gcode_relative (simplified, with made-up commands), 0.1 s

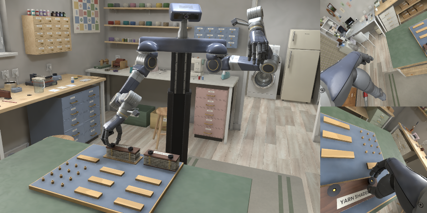R 537 -320 917, 0 0 -100, 55 -84 0, 27, tips 14 26 124, 24 67 125, 6 69 125, -10 41 56, -22 42 51. L 442 325 1332, 0 0 -100, -100 0 0, 96, tips 15 12 123, 21 -106 124, 4 -106 125, -13 -107 122, -28 -104 102. Base. Camera 1756 -21 1482, -96 -6 -29, -7 100 3

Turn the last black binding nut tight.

T1 G91 G1 X-0.7 Y-0.3 Z0.2 A0.1 B-0.1 C9.2 S30.0
T1 M100 (index) 0.0 0.9 0.0
T1 M100 (little) 1.0 -1.2 3.3
